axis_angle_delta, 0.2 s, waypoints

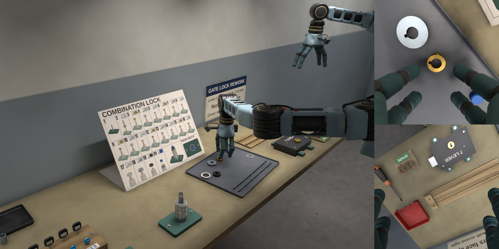R 471 -199 379, 0 0 -100, 44 90 0, 112, tips 19 -66 131, 19 66 131, -19 66 131, -19 -66 131. L 579 231 44, 0 0 -100, 81 -58 0, 35, tips 19 26 131, 19 -26 131, -19 -26 131, -19 25 131. Base. Camera -143 1153 660, 66 -64 -39, -69 -72 2

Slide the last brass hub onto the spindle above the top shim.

right position: 0.0 0.1 0.0; rotation: 0.95 0.11 0.29 0.5
left position: -0.2 -0.3 -2.4; gripper: 3.4; thumb: 0.0 0.0 0.0; index: 0.0 0.0 0.0; middle: 0.0 0.0 0.0; ring: 0.0 0.0 0.0
base: 0.0 0.0 0.0
